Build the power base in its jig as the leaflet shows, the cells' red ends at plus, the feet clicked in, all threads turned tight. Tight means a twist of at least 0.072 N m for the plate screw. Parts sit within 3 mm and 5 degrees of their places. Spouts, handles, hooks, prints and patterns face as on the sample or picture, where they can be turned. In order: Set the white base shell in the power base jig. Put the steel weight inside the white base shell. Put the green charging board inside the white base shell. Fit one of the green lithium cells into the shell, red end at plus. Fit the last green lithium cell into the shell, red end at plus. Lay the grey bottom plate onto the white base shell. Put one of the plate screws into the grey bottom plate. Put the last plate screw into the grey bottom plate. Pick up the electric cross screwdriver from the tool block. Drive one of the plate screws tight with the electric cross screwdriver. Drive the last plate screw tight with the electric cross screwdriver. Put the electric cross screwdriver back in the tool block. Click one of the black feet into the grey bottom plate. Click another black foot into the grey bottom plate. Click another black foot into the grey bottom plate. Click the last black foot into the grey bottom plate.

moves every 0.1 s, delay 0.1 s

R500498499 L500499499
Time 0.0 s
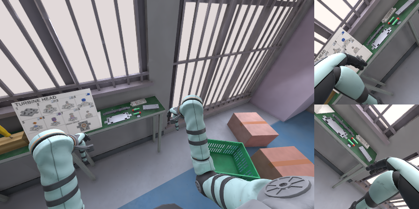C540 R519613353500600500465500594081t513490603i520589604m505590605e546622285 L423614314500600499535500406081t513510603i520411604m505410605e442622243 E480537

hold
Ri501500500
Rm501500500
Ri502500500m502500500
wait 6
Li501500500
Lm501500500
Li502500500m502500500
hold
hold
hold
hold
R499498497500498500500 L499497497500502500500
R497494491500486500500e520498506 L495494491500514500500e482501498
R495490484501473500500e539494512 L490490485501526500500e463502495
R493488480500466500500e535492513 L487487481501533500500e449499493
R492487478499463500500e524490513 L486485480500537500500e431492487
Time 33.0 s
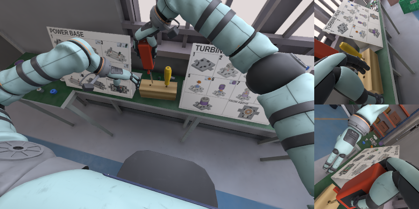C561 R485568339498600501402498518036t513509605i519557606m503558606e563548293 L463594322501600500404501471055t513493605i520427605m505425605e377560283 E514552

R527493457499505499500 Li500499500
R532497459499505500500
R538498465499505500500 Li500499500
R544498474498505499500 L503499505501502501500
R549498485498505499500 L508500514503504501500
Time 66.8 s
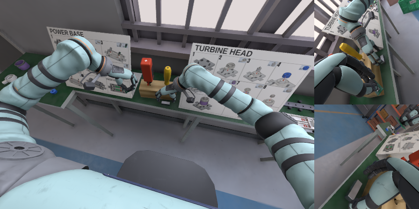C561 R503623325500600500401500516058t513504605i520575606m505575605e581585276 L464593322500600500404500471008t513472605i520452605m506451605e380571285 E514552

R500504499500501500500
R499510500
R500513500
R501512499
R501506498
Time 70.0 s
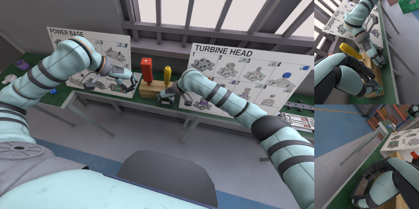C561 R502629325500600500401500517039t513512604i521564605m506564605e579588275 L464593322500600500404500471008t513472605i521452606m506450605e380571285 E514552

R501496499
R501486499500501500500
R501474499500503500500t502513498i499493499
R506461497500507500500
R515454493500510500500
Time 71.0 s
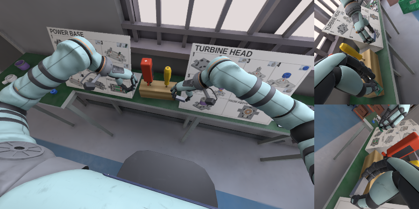C561 R525606316500600501409500542039t514512604i520564605m506564605e607575264 L464594323500600500404500471008t513472605i521452606m506450605e380571285 E514552

R556484476499511500500
R556484475499511500500
R555483475499512500500
R552484477499511499500e525474450
R547486479500510499500
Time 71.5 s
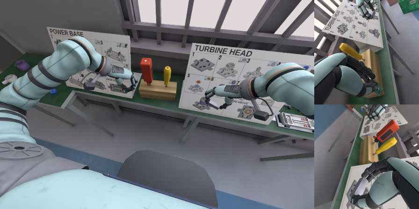C561 R555597304500600500421499561039t514512604i520564605m506564605e626562236 L464594323500600500404500471008t513472605i521452606m506450605e380571285 E514552

R536490484500508500500
R524493489499505500500
R512496495
Rt500513498
R500498499
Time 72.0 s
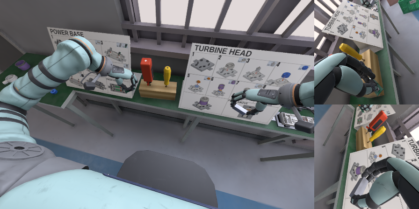C561 R569594298500600500427500569039t514512604i520564605m506564605e630554225 L464594323500600500404500471008t513472605i521452606m506450605e380571285 E514552

hold
hold
B500496500
Lt501493498m499504498 B501489500
B501481500
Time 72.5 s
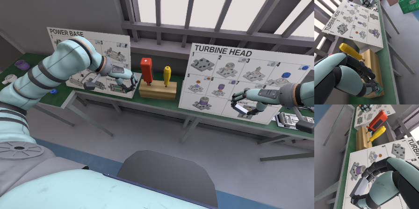C561 R569593298500600500427500569039t514512604i520564605m506564605e632554224 L464594323500600500404500471008t513472605i521452606m506450605e382571285 E514552

B502474500
B502466500
B503459500
B503453500
B504448500
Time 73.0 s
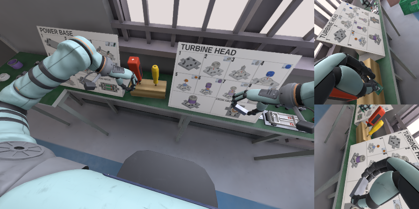C561 R569593298500600500427500569039t514512604i520564605m506564605e633554224 L464594323500600500404500471008t514472605i521452606m505451605e384571285 E514552

B504443500
B504439500
Lt499494498 B504436500
B505433500
B505431500
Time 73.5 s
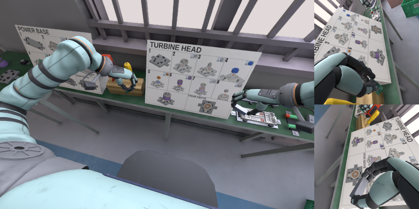C561 R569593298500600500427500569039t514512604i520564605m506564605e634554224 L464594323500600500404500471008t514472605i521452606m505451605e384571284 E514552

B504430500
B504430500
B505431500
B505433500
B504435500
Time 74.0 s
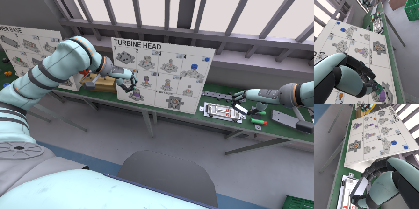C561 R569593298500600500427500569039t514512604i520564605m506564605e633554224 L464593323500600500404500471008t514472604i521452606m505451605e383571285 E514552

B504438500
B504443500
B504448500
Lt498494498i499503499 B503453500
B502459500
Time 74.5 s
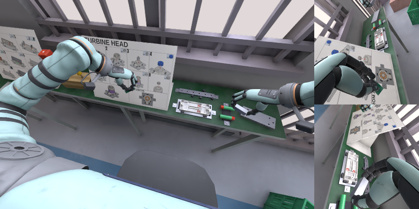C561 R568594298500600500427500569039t514512604i520564605m506564605e631554224 L464593323500600500404500471008t514472604i521452606m505451605e382571285 E514552

B502466500
B502474500
B502481500
B501488500
hold
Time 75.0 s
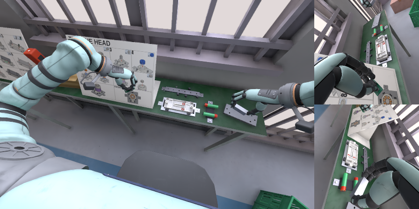C561 R568594298500600500427500569039t514512604i520564605m506564605e629554225 L464593323500600500404500471008t513472604i520453606m505451605e379571285 E514552

hold
hold
hold
hold
R500499500500501500500
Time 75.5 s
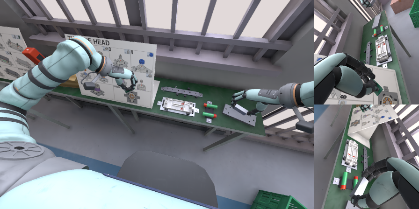C561 R569593298500600500427500569039t514512604i520564605m506564605e630554224 L464594323500600500404500471008t513472604i520453606m505451605e380571285 E514552

R491502503500505500500
R479506508500509500500
R465511513500515500500
R455515518500520500500
R450517521501522500500e471539555
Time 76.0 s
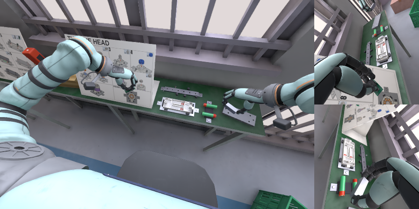C561 R558598303500600499441501581039t513512604i520564605m506564605e625563239 L464594323500600500404500471008t513472604i520453606m505451605e380571285 E514552

R447517522501524500500e461539558
R446517522501525500500e452534558
R446517522501524500500e445530553
R446518522501524500500
R447518522501524500500
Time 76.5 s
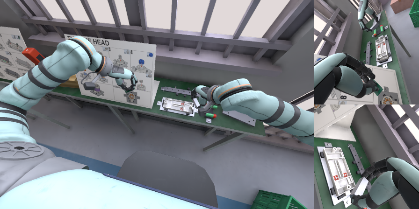C561 R529609315500600499482501598039t513512604i520564605m506564605e598581268 L464594323500600500404500471008t513472604i520453606m505451605e380571285 E514552

R452519519501523500500t499513498m499494499
R460520515501521500500
R475520509501516500500
R489518503501512500500
R497511500
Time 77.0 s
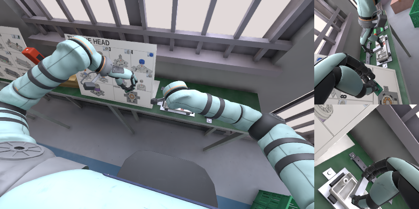C561 R509620324500600500520500598039t512512604i520564605m505564605e574589276 L464594322500600500404500471008t513472604i520453606m505451605e381571285 E514552

hold
hold
Rt502513498
R501499499500501500500
R500501499500503500500
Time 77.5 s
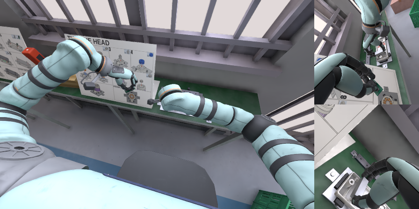C561 R508622324500600500523500597039t512512604i520564605m505564605e573590276 L464594323500600500404500471008t513472604i520453606m505451605e380571285 E514552

R499504499500504500500
R499505500
R500505500
hold
R501501498
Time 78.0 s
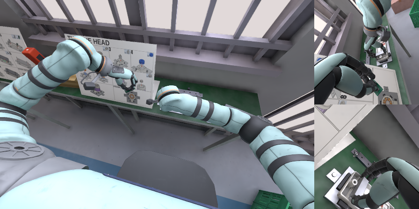C561 R507625325500600500527500596039t513512604i520564605m505564605e571591276 L464594323500600500404500471008t513472604i520453606m505451605e380571285 E514552

hold
hold
hold
hold
Rt501506499i500497499m500497499
R501499499t499500500i500499500m500499500
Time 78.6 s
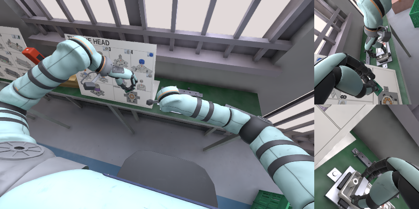C561 R507625324500600500527500596039t513512604i520564605m505564605e571591276 L464594323500600500404500471008t513472604i520453606m505451605e380571285 E514552

Rt500499500i500501500m500501500
Rt500499500i500502500m500502500
Rt500499500i500503500m500503500
Rt500498500i500504500m500504500
Rt500495500i500509500m500509500
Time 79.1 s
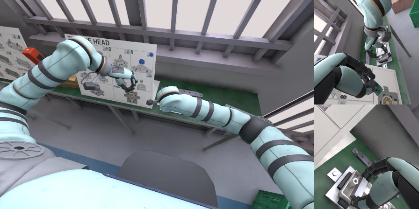C561 R508625324500600500527500596044t513509604i520566605m505565605e571591276 L464594323500600500404500471008t513472604i520453606m505451605e381571285 E514552

Rt500497500i500507500m500510500
Ri500504500m500511500
Rm500504500
Rm500499500
Rm500497500
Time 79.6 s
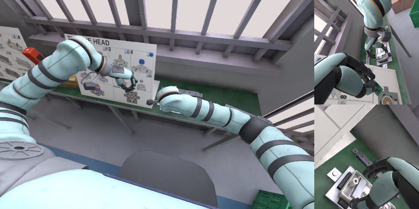C561 R508625324500600500527500596056t512506604i520573605m505575605e571591275 L464594323500600500404500471008t513472604i520453606m505451605e380571285 E514552

hold
hold
R500488499500499500500 L510501497500496500500
R502477498500496500500 L521504495499492499500
R509468495500488500500e518485505 L532508493498487498500
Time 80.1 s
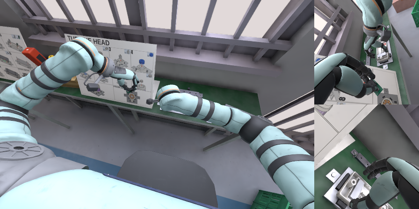C561 R508621324501600500524500597055t513506604i520573605m505573605e572590276 L469595322501600499406500465008t513472604i520453606m505451605e383572287 E514552

R519464491500481500500e534480502 L541512493498483497500
R534470485500479501500 L546516495497479496500e537529519
R546478479500478501500 L549519497497477496500e544534517
R550482476499478500500 L549523500498475495500
R551483476499478500500 L546525503499475495500
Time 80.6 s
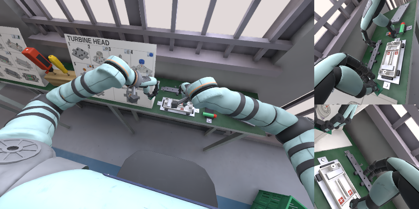C561 R526607316500600500485500599055t513506604i520573605m505573605e598581268 L493605320509600495427503431008t513472604i520453606m505451605e403587296 E514552

R551483477500477500500 L539526505499478495500
R551483477500477500500 L532526505500481496500
R551483476499477500500e542473444 L520523503500485497500
R550484477499478500500 L509518501500489498500
R546485479500480500500 L502510500501494499500
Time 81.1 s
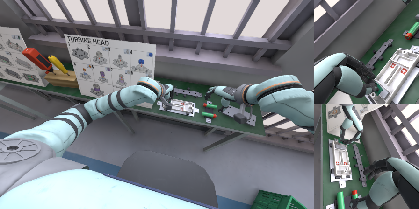C561 R554598304500600500445500584055t513506604i520573605m505573605e624567239 L508618323516599498453505412008t513472604i520453606m505451605e419601293 E514552

R540486482500482500500 L500502500501497499500
R530489487500486500500
R520492491500491500500 L498499500500500500500
R510495495499496500500
L499499499
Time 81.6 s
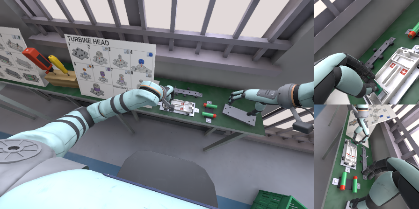C561 R569594298499600500428499569055t513506604i520573605m505573605e629555224 L508619324517599499456506411008t513472604i520453606m505451605e420601292 E514552

hold
hold
R499499499 Lt500494499i499503499m500503499
hold
hold
R498500499 L498499500
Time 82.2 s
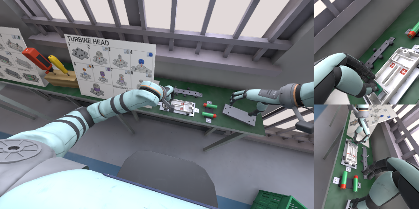C561 R569594298499600500428500570055t513506604i520573605m505573605e629555224 L508619323517599499456506411008t513472605i520453606m505450605e420602292 E514552

hold
hold
hold
L499502500
L499506500500501500500
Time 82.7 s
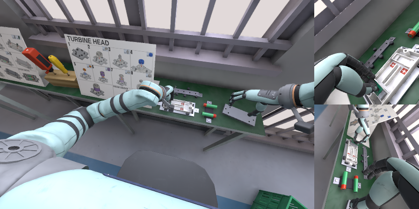C561 R569594298499600500428500570055t513506604i520573605m505573605e629556224 L508620324517599499456506411008t513472605i520453606m505450605e419602292 E514552

L499507500
L499507500
L499504499
hold
hold
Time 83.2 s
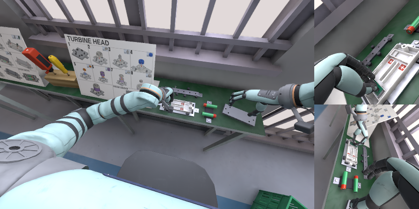C561 R569594298499600500428500570055t513506604i520573605m505573605e629556224 L508623324517599498455506411008t513472605i520452606m505450605e418602291 E514552

hold
Lt500497499i500501499m500502499
Lt500499500i500501500m500501500
Lt500501500i500499500m500499500
Lt500502500i500498500m500498500
Lt500502500i500497500m500497500
Lt500503500i500497500m500497500
Lt500507500i500490500m500492500
Lt500506500m500494500
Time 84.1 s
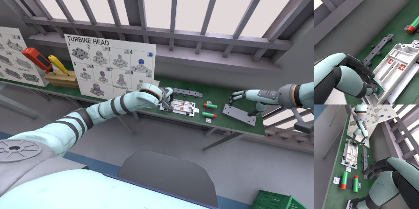C561 R569594298499600500428500570055t513506604i520573605m505573605e629556224 L508623324517599498455506411015t513475605i520449606m505447605e418602291 E514552

hold
Lt500501500i500498500
hold
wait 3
L499499500500492504500
L500499500500484509500
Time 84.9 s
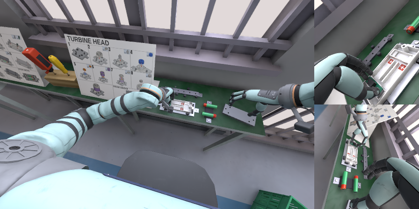C561 R569594298499600500428500570055t513506604i520573605m505573605e629556224 L507623324516599499456506410026t513480605i520442606m505442605e421603291 E514552

L501499499500482511500
L501499499500483511500
L500498499500489507500
hold
hold
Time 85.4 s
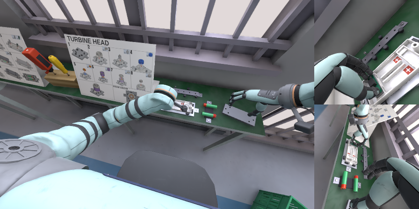C561 R569594298499600500428500570055t513506604i520573605m505573605e629556224 L507623324500600500481500402026t513480605i520442606m505442605e434608288 E514552

hold
Lt500495500i500504500m500503500
Lt500493500i500506500m500505500
Lt500493500i500507500m500505500
Lt500493500i500507500m500505500
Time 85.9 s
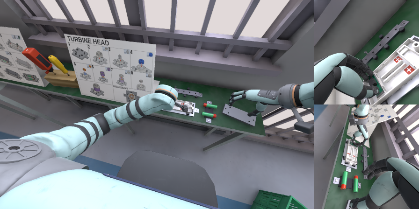C561 R569594298499600500428500570055t513506604i520573605m505573605e629556224 L507624324500600500481500402018t513476605i520446606m505445605e434608288 E514552

Lt500494500i500507500m500505500
Lm500505500
Lt500496499i499503499m500501500
Lt501492497i499504498m500502498
Lt501490497m500502498
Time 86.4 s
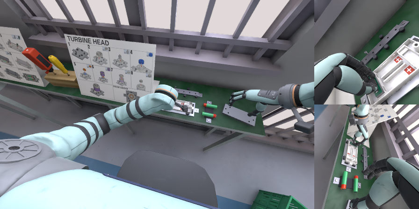C561 R569594298499600500428500570055t513506604i520573605m505573605e629556224 L507623324500600500481500402011t512473606i521450606m505449606e434608288 E514552

Lt501491497i499505498
Lm500503499
hold
hold
R508498495 L500489500
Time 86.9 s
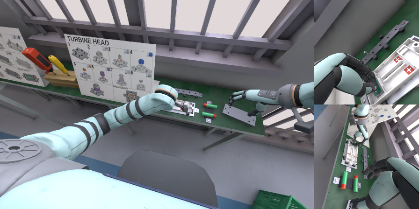C561 R569594298499600500428500570055t513506604i520573605m505573605e629556224 L507624324500600500481500402010t512472605i521450606m505448605e434608288 E514552

R518498490 L503480499
R526499486e502487474 L520483493e527498502
R530499484 L537491488500499500500e535491509
R527499486 L544498487e537489509
R519498491500500499500 L540503489500499500500e534491504
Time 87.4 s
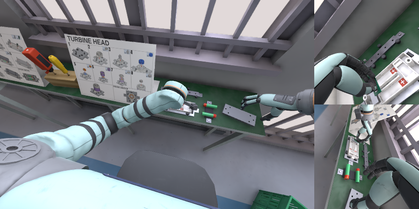C561 R581594292499600500428499570055t513506604i520573605m505573605e630547210 L519618321500600500482500402010t512472605i521450606m505448605e449606290 E514552

R508498495 L526509492e520494502
R501498498 L512512495500499499500
L503508498
L500502499
hold
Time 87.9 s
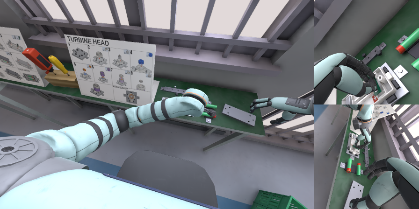C561 R585594291500600500428500570055t513506604i520573605m505573605e630545208 L529623318500600500483500401010t512472605i521450606m505448605e455604290 E514552

hold
L498501500
L498504501500499500500
L498506500
L499505499
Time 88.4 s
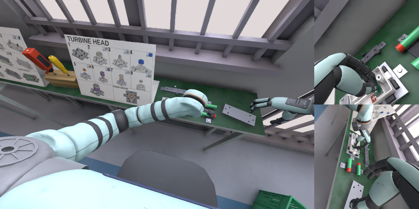C561 R585594291500600500428500570055t513506604i520573605m505573605e630545208 L529625319500600500484500401010t512472605i521450606m505448605e454605290 E514552

L499502499t502492498
hold
hold
Lt502494498i499504499
Lt500498500i500501500m500501500
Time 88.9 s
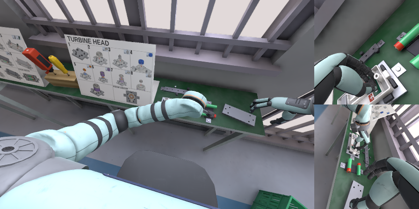C561 R585594291500600500428500570055t513506604i520573605m505573605e630545209 L529626319500600500484500401010t513472605i521450606m505449605e453605290 E514552

Lt500501500i500499500m500499500
Li500499500m500498500
Lt500502500i500498500m500497500
Lt500502500i500497500m500497500
Lt500506500i500494500m500495500
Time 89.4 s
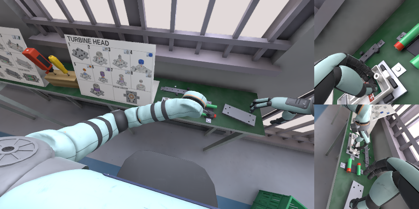C561 R585594291500600500428500570055t513506604i520573605m505573605e630545209 L529626319500600500484500401015t513474605i521448606m506446605e453605290 E514552

Lt500505500m500497500
Lt500503499i499497499m500499500
hold
hold
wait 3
R491505504500507500500t500507500i500494500m500494500 L499489500500501500500
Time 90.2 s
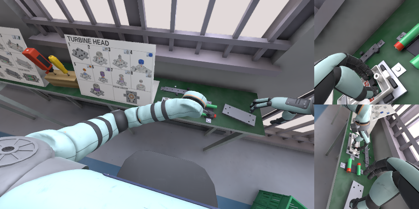C561 R585594291500600500428500570055t513506604i520573605m505573605e630545209 L529626319500600500484500401023t513478604i520443605m506443605e453605290 E514552

R481513509500516500500t500511500i500489500m500489500 L498477500500504500500
R471520515500524500500i499495500m500496500 L491467500500512500500e490488518
R462525520500531500500t500501500i500499500m500499500 L481463501500520500500e474480530
R457527524500535500500t500503500i500497500m500496500 L466469503500523500500e456483526
R456528525501537499500t501511498i500492499m500492498 L452478504500523500500
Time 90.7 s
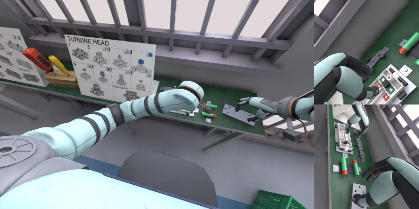C561 R571605298500600498462501593039t513514604i520566605m505567605e627564225 L523612319500600500463500407023t513478604i520443605m506443605e443599299 E514552

R460528522502535499500t500501500i500498500m500498500e465564550 L445482503499523500500
R467526517502531499500t500504500i500498500m500498500e461555539 L444482503499523500500
R479524509501525499500t500496501i500501501m500501501 L444482503500524500500
R490520503501518500500 L445483503500524500500e438484486
R497511500501510500500 L445483503500524501500e443483481
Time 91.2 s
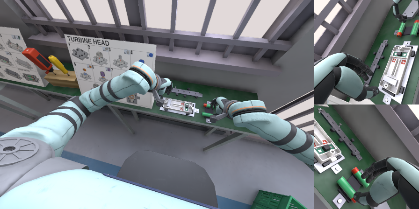C561 R555620307500600500518500598030t513519604i520562605m505562605e611590242 L495602321501600500427501432023t513478604i520443605m506443605e408591297 E514552

R500503499t500499500 L446484503499523501500e449481478
L451484503499521500500e458482478
L457486503500519500500e468485481
L467490502500515500500
L478493502500510500500
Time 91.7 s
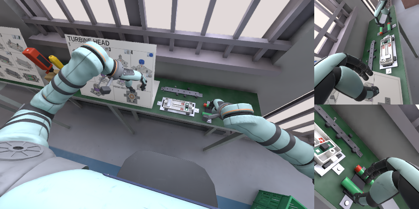C561 R555622308500600501523499597032t513517604i520562606m505562605e610591242 L469595323501600500406501466023t513478604i520443605m506443605e387583286 E514552

L489495501
hold
hold
hold
hold
